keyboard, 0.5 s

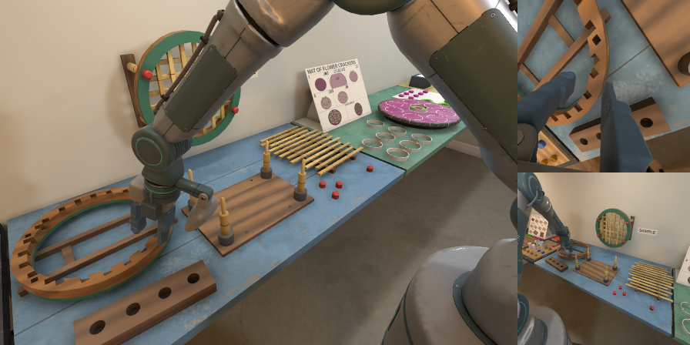R -219 441 424, -23 97 7, 93 24 -27, 45. Base. Camera 516, 0 54 84, 100 0 0

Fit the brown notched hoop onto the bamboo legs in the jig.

> a5 f32 w1
